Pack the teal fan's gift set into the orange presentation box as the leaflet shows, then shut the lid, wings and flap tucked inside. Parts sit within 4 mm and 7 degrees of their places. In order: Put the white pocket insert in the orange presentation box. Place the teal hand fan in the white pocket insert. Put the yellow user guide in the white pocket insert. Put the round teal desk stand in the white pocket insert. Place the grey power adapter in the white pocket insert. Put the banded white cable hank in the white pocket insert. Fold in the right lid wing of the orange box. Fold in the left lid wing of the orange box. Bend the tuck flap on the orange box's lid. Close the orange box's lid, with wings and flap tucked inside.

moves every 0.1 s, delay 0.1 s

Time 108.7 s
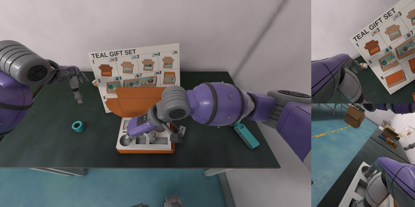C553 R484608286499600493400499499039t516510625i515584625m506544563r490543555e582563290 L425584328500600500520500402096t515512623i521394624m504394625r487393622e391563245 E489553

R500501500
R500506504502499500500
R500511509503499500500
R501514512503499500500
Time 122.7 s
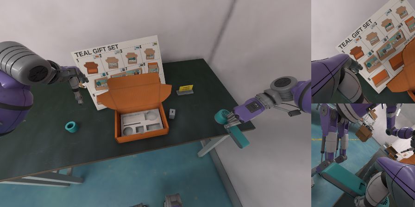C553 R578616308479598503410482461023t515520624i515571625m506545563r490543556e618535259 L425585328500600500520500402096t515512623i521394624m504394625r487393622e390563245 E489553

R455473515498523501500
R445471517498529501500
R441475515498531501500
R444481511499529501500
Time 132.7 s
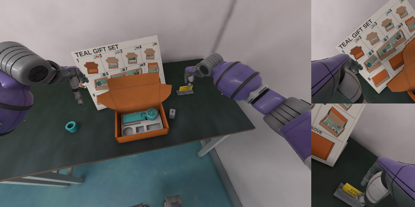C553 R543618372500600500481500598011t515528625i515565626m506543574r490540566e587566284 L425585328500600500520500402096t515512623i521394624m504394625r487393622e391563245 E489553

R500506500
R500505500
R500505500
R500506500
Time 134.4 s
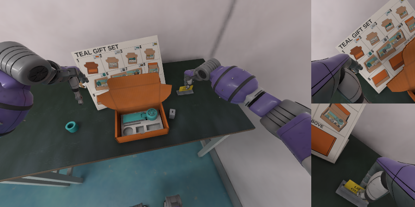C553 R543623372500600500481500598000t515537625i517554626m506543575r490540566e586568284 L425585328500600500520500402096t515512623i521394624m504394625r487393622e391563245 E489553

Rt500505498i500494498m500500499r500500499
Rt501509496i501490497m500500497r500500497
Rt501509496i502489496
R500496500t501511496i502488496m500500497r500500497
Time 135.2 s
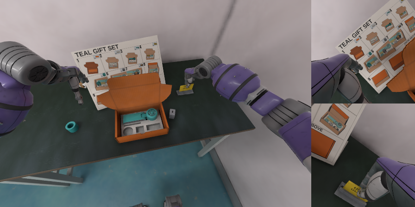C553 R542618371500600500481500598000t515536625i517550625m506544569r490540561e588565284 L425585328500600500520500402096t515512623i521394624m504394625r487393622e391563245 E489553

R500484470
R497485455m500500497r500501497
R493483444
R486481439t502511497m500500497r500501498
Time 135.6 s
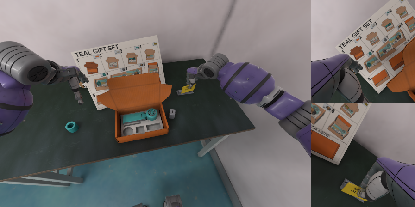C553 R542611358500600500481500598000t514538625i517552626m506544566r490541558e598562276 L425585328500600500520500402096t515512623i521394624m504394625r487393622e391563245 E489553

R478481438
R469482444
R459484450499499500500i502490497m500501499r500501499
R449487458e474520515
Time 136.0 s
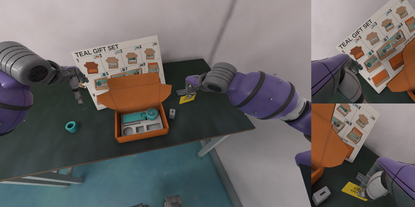C553 R532603334500600501481499598000t514538625i516552626m506544563r490542556e601563271 L425585328500600500520500402096t515512623i521394624m504394625r487393622e390563245 E489553

R443491466e460526522
R439494473e447529525
R437497478e440528524
R434500482e434524523
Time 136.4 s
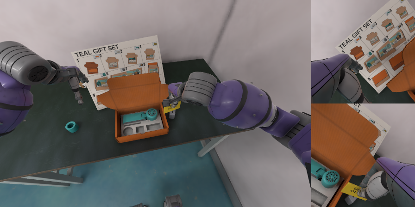C553 R509600321500600500480500598000t514539625i517552626m506545563r490543555e582574280 L425585328500600500520500402096t515512623i521394624m504394625r487393622e391563245 E489553

R433502486
R435503489
R440505491
R450505493
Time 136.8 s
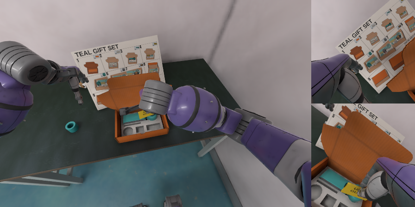C553 R482601315500600500480500598000t514539625i517552626m506545563r490543555e555580286 L425585328500600500520500402096t515512623i521394624m504394625r487393622e391563245 E489553

R464504495t503510496e467500503
R479502497
R492501499
hold
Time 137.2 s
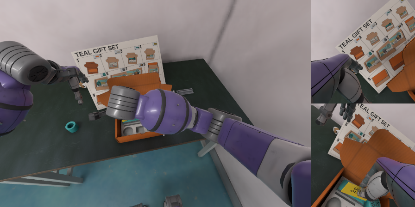C553 R469602313501600500480500598000t515538624i517552626m506545563r490543555e545580287 L425585328500600500520500402096t515512623i521394624m504394625r487393622e391563245 E489553

hold
hold
R500504500503505501500
R500510500505510502500
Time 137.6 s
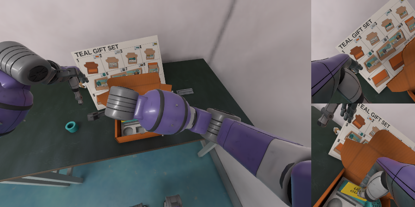C553 R469603314500600501482499598000t515538624i517552626m506545563r490543555e545581287 L425585328500600500520500402096t515512623i521394624m504394625r487393622e391563245 E489553

R500518499506511503500
R501523499506511503500
R501525499504507501500
R500522500
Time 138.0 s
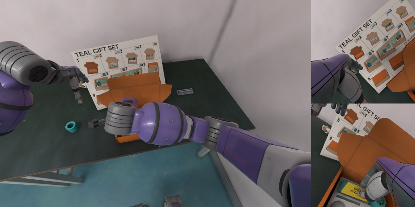C553 R469611313497600509497491600000t515538624i517552626m506545563r490543555e544585282 L425585328500600500520500402096t515512623i521394624m504394625r487393622e391563245 E489553

R500514500
hold
Rt504511497
hold
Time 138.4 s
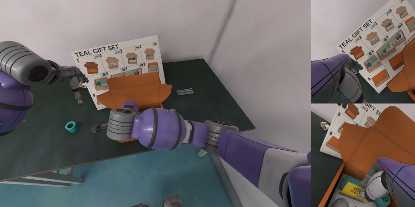C553 R469615313497600509497491600000t515538624i517552626m506545563r490543555e545586280 L425585328500600500520500402096t515512623i521394624m504394625r487393622e391563245 E489553

hold
R500502500
R500505501501500501500
R500506500
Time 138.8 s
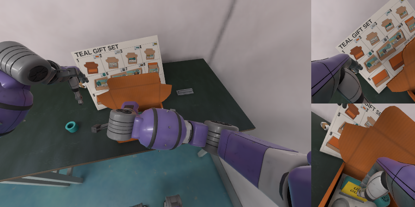C553 R469616314497599510497490599000t516538625i517552626m506545563r490543555e545587280 L425585328500600500520500402096t515512623i521394624m504394625r487393622e391563245 E489553

R500506500e501499501
R499505500
R500505501
R500506500
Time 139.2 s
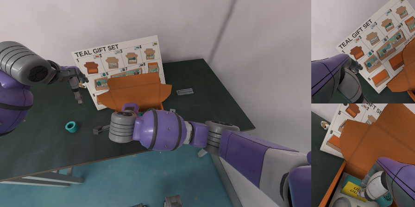C553 R469618314496599510497490599000t516538625i517552626m506545563r490543555e546586280 L425585328500600500520500402096t515512623i521394624m504394625r487393622e391563245 E489553

R500507500
R500500500
hold
hold
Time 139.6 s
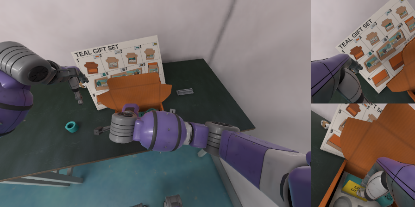C553 R469618314496599510497490599000t517538625i517552626m506545563r490543555e546587280 L425585328500600500520500402096t515512623i521394624m504394625r487393622e391563245 E489553

hold
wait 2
R500494500500501499500
R500488499
R500490499t501511497
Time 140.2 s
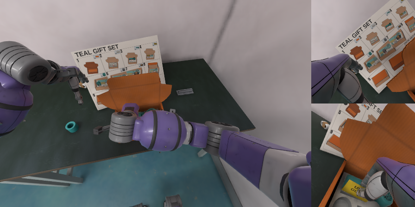C553 R469616314497599510498490599000t517538625i517552626m506545563r490543555e545586280 L425585328500600500520500402096t515512623i521394624m504394625r487393622e391563245 E489553

hold
hold
hold
R500501500
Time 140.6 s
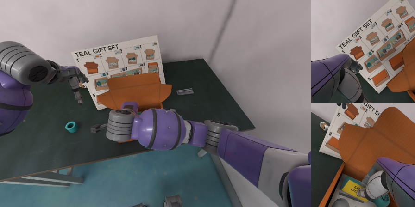C553 R469615313497599510498490599000t517538625i517552626m506545563r490543555e545586280 L425585328500600500520500402096t515512623i521394624m504394625r487393622e391563245 E489553

R501503500502500500500
R502505500503500500500
R502506500503500500500
R501506500
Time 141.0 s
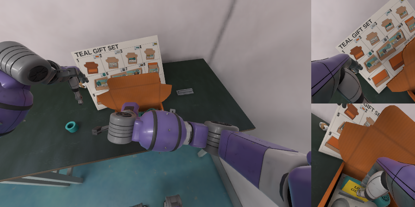C553 R469616314498599513498487599000t517538625i517552626m506545563r490543555e546587280 L425585328500600500520500402096t515512623i521394624m504394625r487393622e391563245 E489553

R500507500
R500506500
R500506500
R500506500
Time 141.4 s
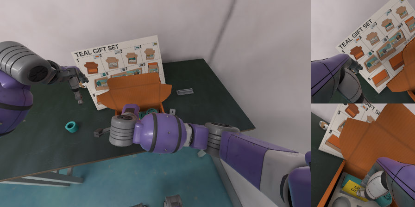C553 R469619314497599514498486599000t516538625i517552626m506545563r490543555e546587279 L425585328500600500520500402096t515512623i521394624m504394625r487393622e391563245 E489553

R500507500
R500500500
R500499500500500500500
hold
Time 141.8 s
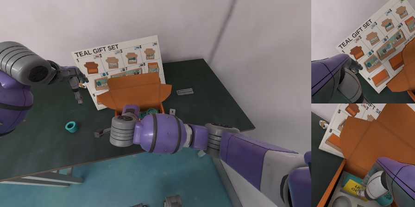C553 R469619314497599514498486599000t516539625i517551626m506545563r490543555e546587279 L425585328500600500520500402096t515512623i521394624m504394625r487393622e391563245 E489553

Rt500510496
hold
hold
R500492499
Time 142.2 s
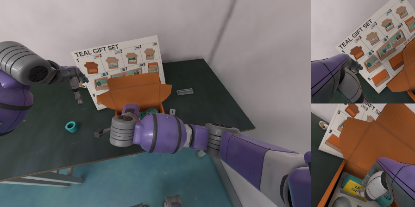C553 R469619314497599514498486599000t516538625i517552626m506545563r490543555e546588279 L425585328500600500520500402096t515512623i521394624m504394625r487393622e391563245 E489553

R500486499
R500488499
hold
hold
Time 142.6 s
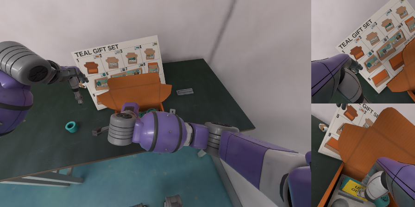C553 R469615313497599514498486599000t516538625i517552626m506545563r490543555e546587279 L425585328500600500520500402096t515512623i521394624m504394625r487393622e391563245 E489553

hold
R500501501
R499504501502500500500
R499506500503500500500
R500506500
R500506500501501500500
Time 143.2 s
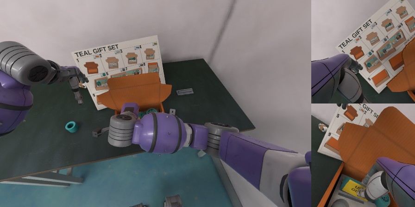C553 R469617314497599517498483599000t516538625i517552626m506545563r490543555e546587279 L425585328500600500520500402096t515512623i521394624m504394625r487393622e391563245 E489553

R500506500501501500500
R500507499
R500507500
R500506500
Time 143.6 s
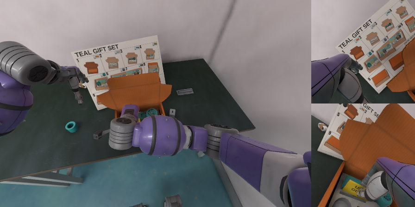C553 R469619314497598517499482598000t516538625i517552626m506545563r490543555e546588278 L425585328500600500520500402096t515512623i521394624m504394625r487393622e391563245 E489553

R500506500
R500508500
R500499500
hold
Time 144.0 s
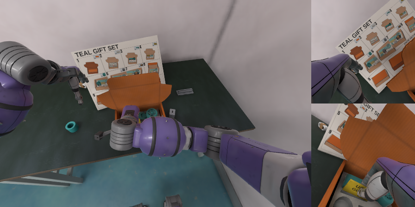C553 R469621314497598518499482598000t515539624i517552626m506545563r490543555e546589277 L425585328500600500520500402096t515512623i521394624m504394625r487393622e391563245 E489553

Rt503511497i501491497
hold
R500500500
hold
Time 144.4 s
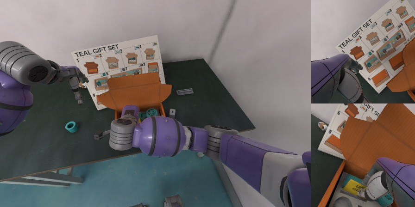C553 R469620314497598517498482598000t515538625i517552626m506545563r490543555e546588277 L425585328500600500520500402096t515512623i521394624m504394625r487393622e391563245 E489553

R500498500
R500495500
R500491501
R500490501500500499500
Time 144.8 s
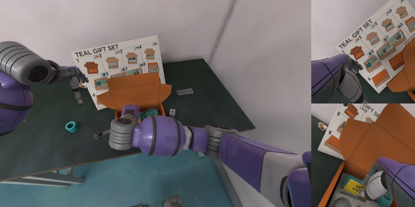C553 R469618314497598518498482598000t515538625i517552626m506545563r490543555e546588278 L425585328500600500520500402096t515512623i521394624m504394625r487393622e391563245 E489553

R500491501
hold
hold
hold
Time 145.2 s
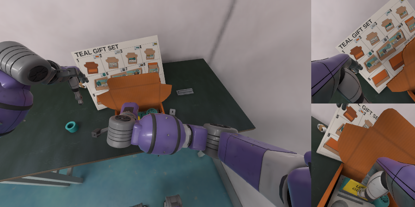C553 R469616314498598518498482598000t515538625i517552626m506545563r490543555e545588279 L425585328500600500520500402096t515512623i521394624m504394625r487393622e391563245 E489553

R500501499
R500503499
R499504498500501499500
R499505498501501498500
R499505498
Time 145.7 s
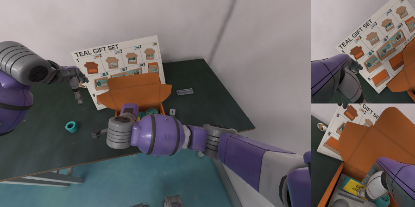C553 R469617313500598518499482598000t515538625i517552626m506545563r490543555e544588278 L425585328500600500520500402096t515512623i521394624m504394625r487393622e391563245 E489553

R500506499
R500505500
R500505500
R500505500
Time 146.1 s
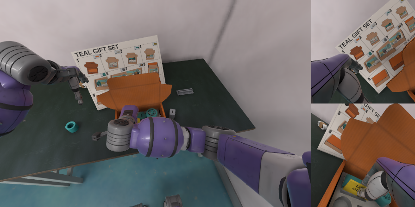C553 R469619313500598518499482598000t515538625i517552626m506545563r490543555e544589277 L425585328500600500520500402096t515512623i521394624m504394625r487393622e391563245 E489553

R500506500
R500506500
R500506500
R501506500
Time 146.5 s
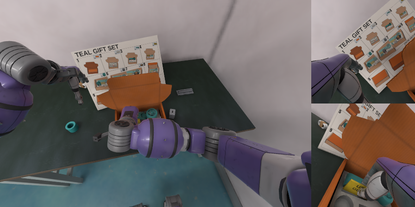C553 R469621313500598519499481598000t515539625i517552626m506545563r490543555e544589277 L425585328500600500520500402096t515512623i521394624m504394625r487393622e390563245 E489553

R500500500
hold
hold
hold
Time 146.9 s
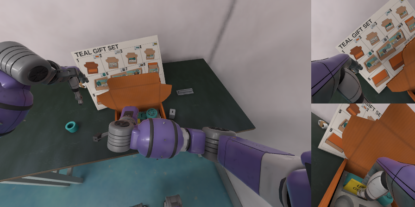C553 R469621313500598518499482598000t515538625i517552626m506545563r490543555e544589276 L425585328500600500520500402096t515512623i521394624m504394625r487393622e391563245 E489553

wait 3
R501502500
R501503500
R501504500
R500504500500501500500
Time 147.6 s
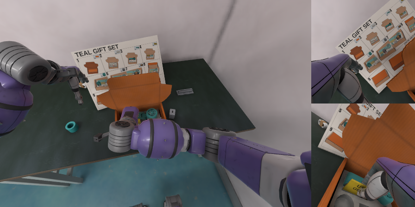C553 R469622313500598518499482598000t515538625i517552626m506545563r490543555e545589276 L425585328500600500520500402096t515512623i521394624m504394625r487393622e391563245 E489553

R500505500
R500504500
hold
hold
hold
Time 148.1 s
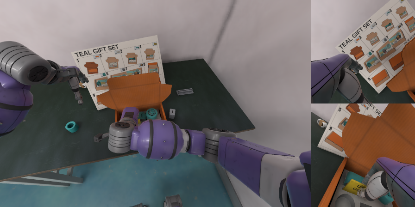C553 R469622313500598519500481598000t515538625i517552626m506545563r490543555e544590276 L425585328500600500520500402096t515512623i521394624m504394625r487393622e390563245 E489553

Li499500500m500510500r500504501
Li497500500m500534493r500524499
Li495500500m501555471r501558481
Li495500500m502550457r502560455
Lm502528461r503539449
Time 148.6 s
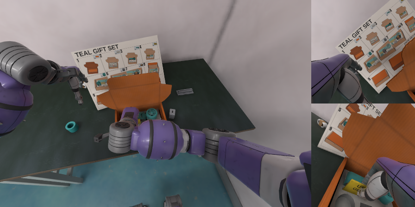C553 R469622313500598519500481598000t515538625i517552626m506545563r490543555e544590276 L425585328500600500520500402075t515512623i517395624m505448599r488449604e390563245 E489553

hold
Lm501503492
Lm500500494r500500494
Lm500500496
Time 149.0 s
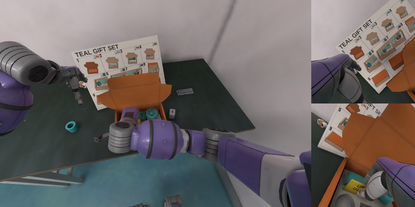C553 R469622313500598519500481598000t515538625i517552626m506545563r490543555e544590276 L425585328500600500520500402071t515512623i515395624m506457577r490460569e390563245 E489553

hold
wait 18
R500500500500500500500
hold
hold
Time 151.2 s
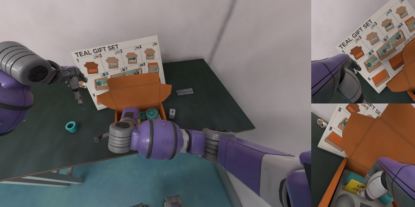C553 R469622313500598519500481598000t515538625i517552626m506545563r490543555e544590276 L425585328500600500520500402072t515512623i515395624m506457575r490460566e391563245 E489553

hold
hold
Rt502507498i500494498 L491502496500506501500t500496501i500509502
Rt501502500i500499500 L481506491500512502500t500491502i500515502
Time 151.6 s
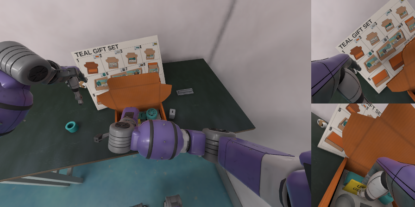C553 R469622313500598519500481598000t515538625i517552626m506545563r490543555e544590276 L424585328499600500517500401070t515512623i515396624m506457575r490460566e390563244 E489553

Rt500499500i500501500 L470520486500516503500t500489501i500516501
R500500500t500499500i500501500 L466536484500518503500t500487500i500512500
R500495500499500499500t500498500i500502500 L463549482500519504500t500489500i500511500
R501489500t500498500i500502500 L464552483500518503500t500489500i500512500
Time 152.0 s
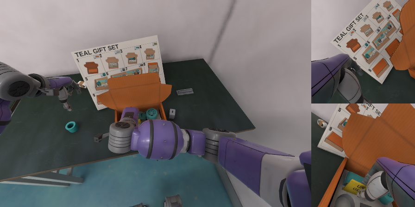C553 R469622313500598518500482598000t515536625i517554626m506545563r490543555e544590276 L411597322495600501492500400046t515497624i515415625m506457574r490460566e382559229 E489553

R506481502t500494500i499508500m500500502r500499503 L466555484500517503500t500488500i500512500
R514477505t501493499i499509499m500497504r500498506 L470552486501516503500t500489500i500512500
R530476509t501496499m500499507r500497507 L479539489501512503500t500490500i500512500
R546477514i499503500m500500504r500498506e543489509 L485527492501509502500t500491500i500511500
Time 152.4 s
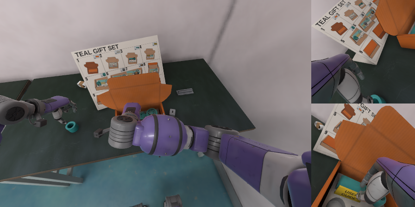C553 R475613315501598518500482598007t515530624i516562625m507542567r490541561e549588278 L399618316491600503471500404025t515484625i515430626m506457574r490460566e381558220 E489553

R556480515500498500500m500500503r500499505e556485507 L493513496t500491500i500506500
R560482515499494500500m500500502r500500503e565481502 L497505499500502500500t500489500i500504500
R561486512498487500500e575473494 Lt500498499i500505499
R562487511498481499500m500500502e585459487 Lt501489497i502514496m500500498r500499498
